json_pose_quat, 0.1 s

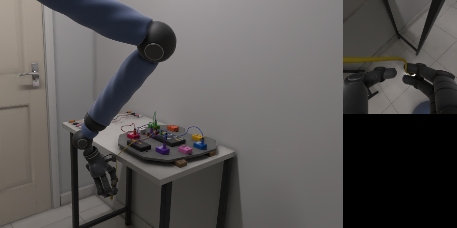R 502 -431 674, 34 -32 -88, -90 -37 -21, 13, tips 0 -19 159, 15 17 160, -15 17 160. Base. Camera -453 -1096 1335, 88 39 -27, 42 -91 6
{"arm": {"position": [0.502, -0.431, 0.674], "rotation": [0.037, 0.794, -0.558, 0.239], "gripper": 0.013, "thumb": [0.000, -0.019, 0.159], "index": [0.015, 0.017, 0.160], "middle": [-0.015, 0.017, 0.160]}, "base": [0.000, 0.000, 0.000]}

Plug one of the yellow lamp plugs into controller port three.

{"arm": {"position": [0.513, -0.427, 0.675], "rotation": [0.036, 0.794, -0.558, 0.239]}, "base": [0.000, 0.000, -0.001]}
